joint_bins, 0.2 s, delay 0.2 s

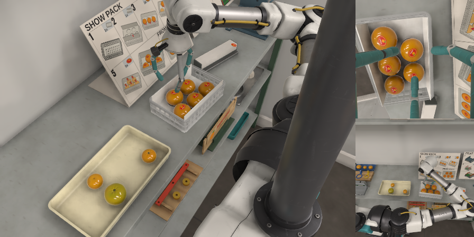R joints 80 75 -61 132 91 -102 92, 470 -349 950, 8 -3 -100, 80 -60 8, 65, tips 0 -38 199, 34 20 199, -34 20 199. Torso joints 284. Base. Camera 15 230 1628, 39 -52 -76, -79 -61 1

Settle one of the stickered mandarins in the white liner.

131 130 123 128 129 130 93 85 128 128 128 127 127 128 129 127 128 129 128 128 128
